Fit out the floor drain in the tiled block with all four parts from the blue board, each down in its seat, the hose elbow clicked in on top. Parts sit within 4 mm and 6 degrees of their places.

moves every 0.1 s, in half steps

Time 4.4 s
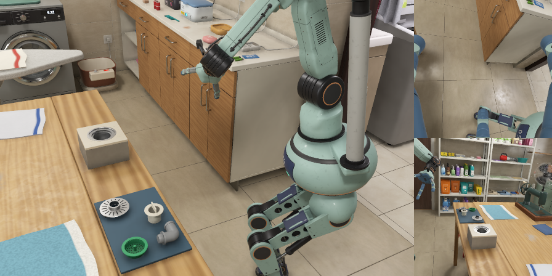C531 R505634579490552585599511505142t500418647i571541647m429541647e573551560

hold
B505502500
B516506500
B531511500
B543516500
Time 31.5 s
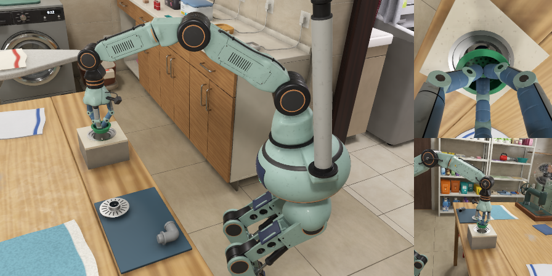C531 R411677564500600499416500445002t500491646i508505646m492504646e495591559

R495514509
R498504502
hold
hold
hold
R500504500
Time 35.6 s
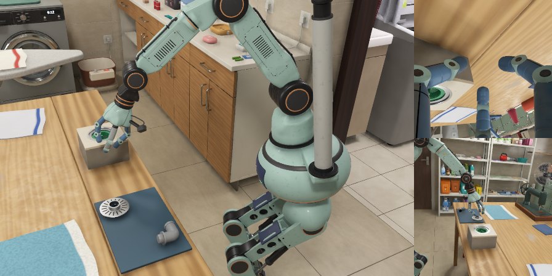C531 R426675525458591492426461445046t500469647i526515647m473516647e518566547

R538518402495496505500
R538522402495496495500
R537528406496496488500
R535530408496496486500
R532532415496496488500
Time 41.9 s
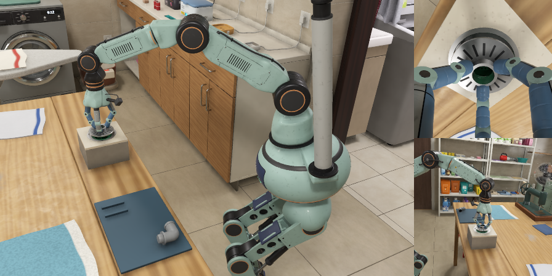C531 R410679565500600500420500440029t500478646i520511646m481511646e494593559

R500506498
R500510498
R500510498
R500510500
R500508500
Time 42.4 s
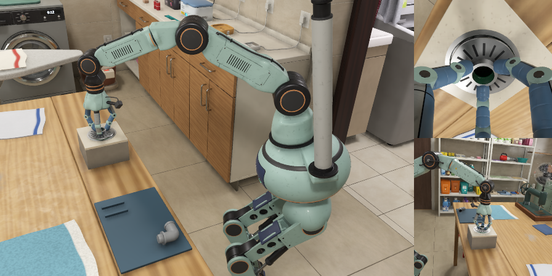C531 R410682564500600500420500440029t500478646i520511646m481511646e493594559

R500508500
R500508500t500511496i486491493m513492494
R500506500t500504499i495497498m505497498
Rt500499500i501501500m499500500
Rt500497500i503502500m497502500
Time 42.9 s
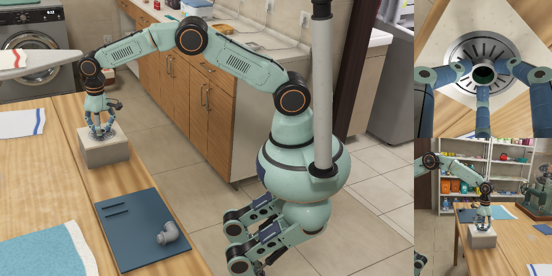C531 R410683564500600500420500440032t500476646i521512646m479512646e493595559

Rt500495500i504502500m496502500
hold
Rt500498500
Rm498501500
hold
Rm499501500
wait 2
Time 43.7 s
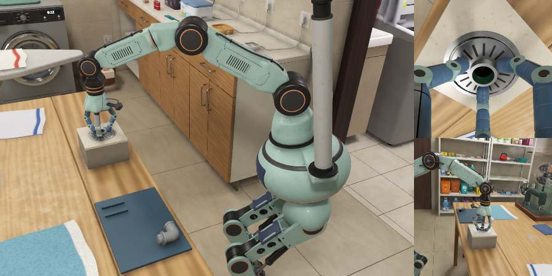C531 R410683564500600500420500440040t500472646i525514646m476514646e493595559

R500484500t500497500i502501500m497502500
R502468498i503502500
R514458482500500502500t500497500
R527456462501500504500
R546468439501500508500
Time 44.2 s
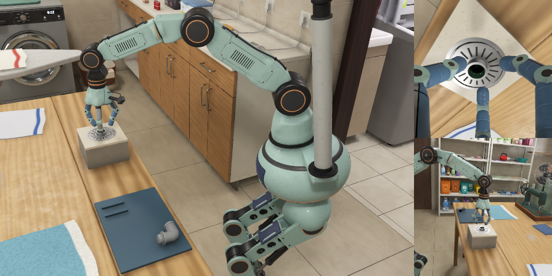C531 R414674558497600500420498440047t500469646i528516646m473515646e497587557

R560488423501498510500
R564496414501498510500
R564496412503498510500
R564496412503500510500
R564496414501500510500
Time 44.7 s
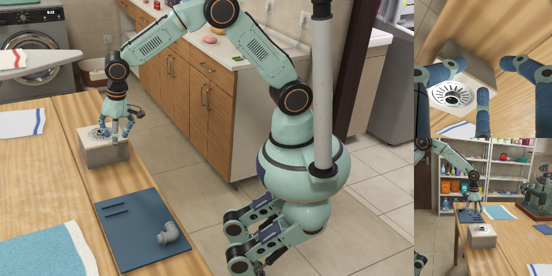C531 R431673535487599503421492439047t500469646i528516646m473516646e512570548

R564498414501498510500
R562498414501498510500
R564500414501498510500
R564502414501498510500
R564504414501500510500
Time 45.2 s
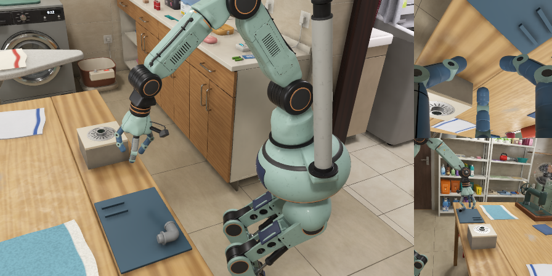C531 R449673511477597505423485437047t500469646i528516646m473516646e525562540

R562508414501500510500
R562510414501498508500
R562512414501498508500
R562514414501498508500
R563516416501500508500
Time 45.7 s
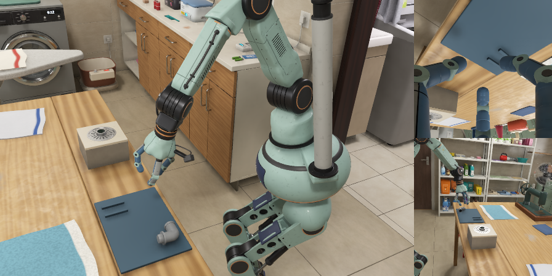C531 R466676487468595507426479436047t500469646i528516646m473516646e531561531

R561516416501500508500
R563518416501498508500
R563520416501498508500
R561522416501498508500
R556524423501498508500
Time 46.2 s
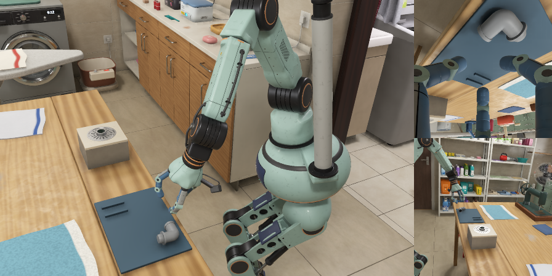C531 R482682463460591508428475435047t500469646i528516646m473516646e534565517

R547524435501500508500
R534520453499500506500
R522514471
R510508486500498502500
R503502495
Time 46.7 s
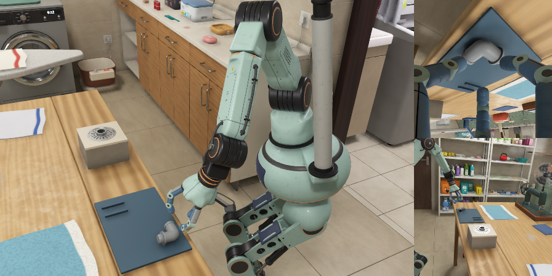C531 R489686454456590508430472435047t500469646i528516646m473516646e537569507

hold
hold
R496512501
R492526501
R488538502
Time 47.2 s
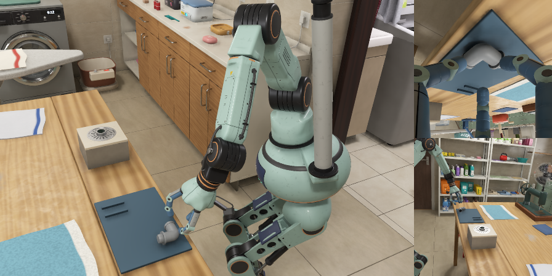C531 R488688454456590508430472435047t500469646i528516646m473516646e536571506

R486544502
R488538502
R490528501
R492524503
R490522503
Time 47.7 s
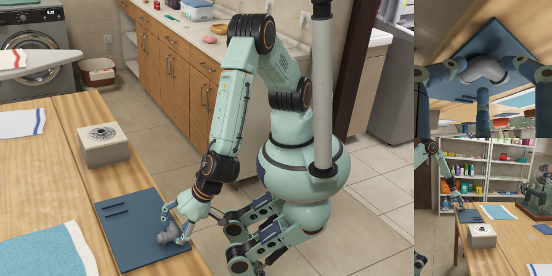C531 R485698454456590508430472435047t500469646i528516646m473516646e532576502

R490520501
R492516501
R496510501
R498504500
hold
hold
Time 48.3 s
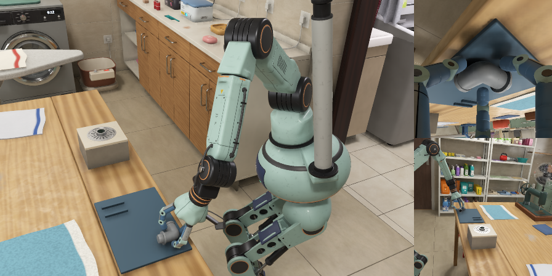C531 R483701455456590508430472435047t500469646i528516646m473516646e530578501

Rt500504500i496498500m503498500
hold
Rt500504500
Rt500504500i496498500m503498500
Rt500504500i497498500m503498500
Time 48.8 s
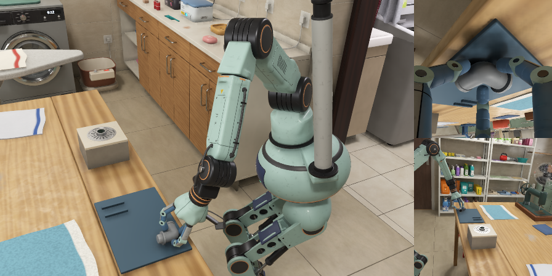C531 R483701455456590508430472435039t500473646i524514646m476514646e530578501

Rt500504500i497498500
Rt500502500i496498500m503498500
Rt500504498i495497498m505497498
Rt500514494i482489491m518490492
Rt500524488i471483481m529484482
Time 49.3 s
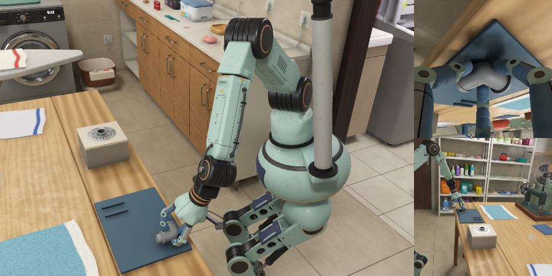C531 R483701455456590508430472435031t500477646i520512646m480512646e530578501

Rt500527485i468481477m532482478
Rm531481477
R500498500t500526485m532480476
R496486499500500498500i469481477m533479475
R490468497502498498500t500526485i468480476m534479474
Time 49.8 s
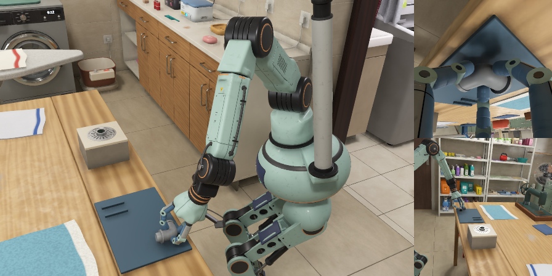C531 R483700455457590508430472434029t500479645i518512645m480512646e530578501

R473450498512494496500
R460438500519488493500
R452440507525482490500t500527485m534479473
R448446520529480490500
R446456534529480492500
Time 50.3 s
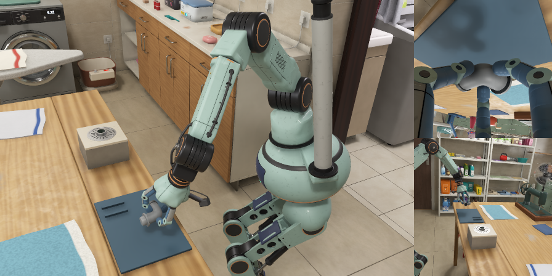C531 R472685457461590520438490423029t500479645i518512645m480512646e529576505

R444464548531480491500
R446470562531480491500
R447476570531480489500
R448478574531480489500
R448480572529480492500
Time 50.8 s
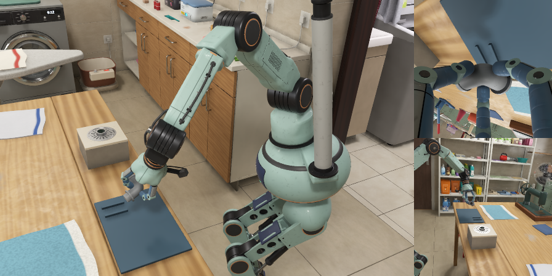C531 R456676477465585539456522413029t500479645i518512645m480512646e523576510

R450480572529480492500
R450480574531480491500
R448478574531480491500m534478472
R448478574531480489500
R450480574529480490500
